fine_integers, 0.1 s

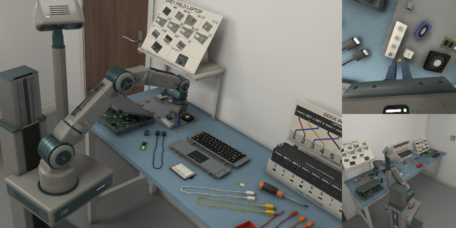R 209 632 29, -2 6 -100, -21 98 6, 12. Base. Camera 1124 -801 1013, -49 73 -48, 80 59 8
20854,63179,2856,3294,-31087,-958,1197,0,0,0

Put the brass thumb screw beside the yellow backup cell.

21729,62707,3031,3835,-31014,-949,921,1,3,-1
